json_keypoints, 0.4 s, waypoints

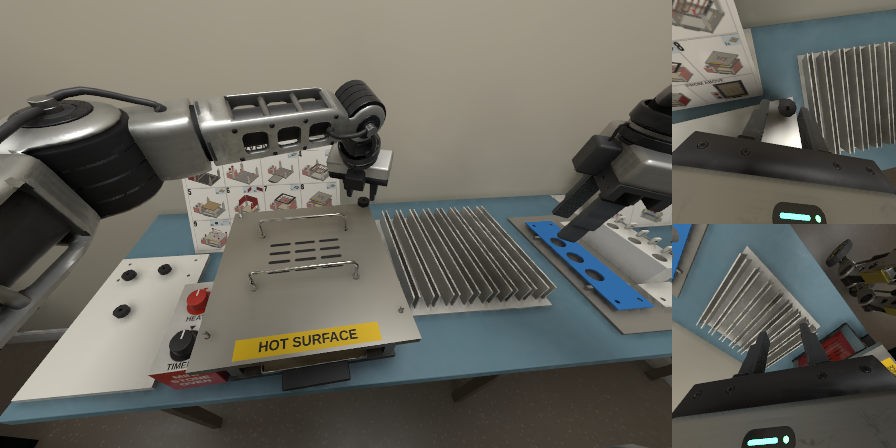R 318 -380 1132, 9 0 -100, -81 58 -7, 43. L 528 -125 1065, 38 -18 -91, -43 -90 0, 40. Base. Head -8 42. Camera 123 -12 1346, 74 -10 -67, -14 -99 0
{"right": {"points": [307.8, -379.6, 1251.4, 344.1, -398.1, 1134.2, 292.7, -361.6, 1129.5]}, "left": {"points": [481.8, -103.7, 1173.2, 515.0, -152.7, 1064.6, 540.7, -98.1, 1064.6]}, "base": [0.0, 0.0, 0.000], "head": [-0.140, 0.733]}

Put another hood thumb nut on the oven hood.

{"right": {"points": [307.8, -379.2, 1251.5, 344.0, -397.8, 1134.3, 292.7, -361.3, 1129.6]}, "left": {"points": [463.9, 35.5, 1202.9, 489.4, -8.0, 1089.5, 511.2, 51.5, 1089.3]}, "base": [-0.1, 0.0, 0.000], "head": [-0.138, 0.730]}
